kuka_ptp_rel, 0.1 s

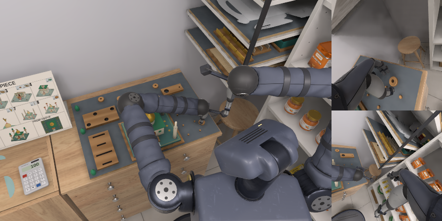R joints 156 11 -94 101 -59 105 -68, 330 0 444, 0 0 -100, 87 -50 0, 96, tips 15 -12 123, 21 106 124, 4 106 125, -13 107 122, -28 104 102. L joints 100 24 -115 105 56 -54 79, 543 20 55, -3 1 -100, -95 32 3, 42, tips 15 -19 124, 23 -75 126, 7 -75 125, -10 -40 66, -21 -39 60. Torso joints 645. Base. Camera -198 250 1077, 61 -4 -79, -3 -100 2

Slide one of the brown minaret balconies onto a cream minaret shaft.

R: PTP_REL {A1 -0.02, A2 -0.04, A3 -0.02, A4 -0.05, A5 -0.02, A6 0.00, A7 -0.03}
L: PTP_REL {A1 -0.93, A2 -0.45, A3 -0.33, A4 -0.35, A5 -1.38, A6 -0.18, A7 0.67}
L: GRIP(41.6)
